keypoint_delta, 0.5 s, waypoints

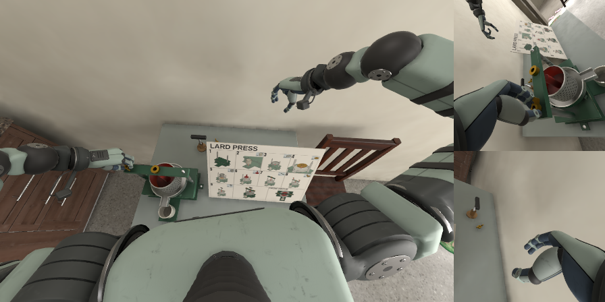R 181 390 363, 0 100 0, -54 0 84, 41, tips 13 13 105, 20 66 106, 6 65 105, -8 34 55. L -346 494 179, -3 100 9, -90 1 -43, 10, tips 13 -28 105, 20 -50 105, 6 -50 106, -8 -36 47. Base. Head -8 64. Camera 738, 0 90 44, 100 0 0

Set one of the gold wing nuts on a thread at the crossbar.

R501500499502500497497499504t500500500i501500500m500500500r500500499 L501492499495500497503500501t500502500i500498500m499499500r500500500 B500500500 E500500
